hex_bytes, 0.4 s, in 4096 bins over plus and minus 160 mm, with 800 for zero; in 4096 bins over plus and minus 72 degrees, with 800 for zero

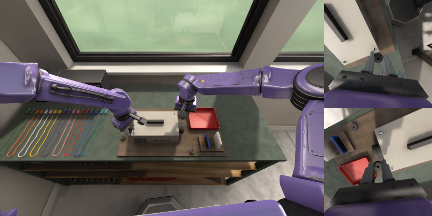R 106 570 399, -1 100 1, -99 -1 17, 23. L -154 569 319, 0 100 0, -57 0 -82, 23. Base. Head -6 52. Camera 727, 0 78 62, 100 0 0

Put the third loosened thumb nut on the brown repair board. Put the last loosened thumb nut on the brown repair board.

AA55AA9D28057FE72CD0C78D8EA81A8068049BDD0C800800800800800
